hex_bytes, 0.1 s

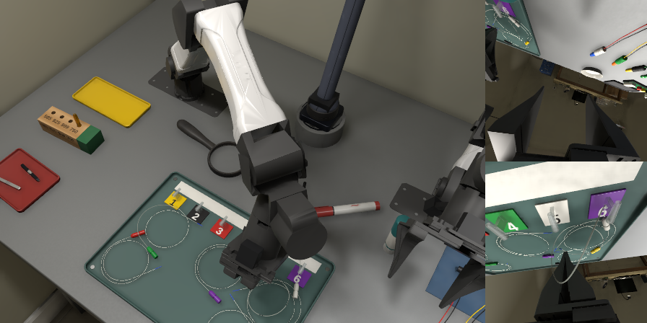R 8 729 308, -31 83 -47, 85 2 -53, 0. L 237 636 263, -50 53 -68, 85 15 -50, 75. Camera 764, -1 80 60, 100 1 0

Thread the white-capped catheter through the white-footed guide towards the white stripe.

81B80280580C7C6818FE3800800800800800800000
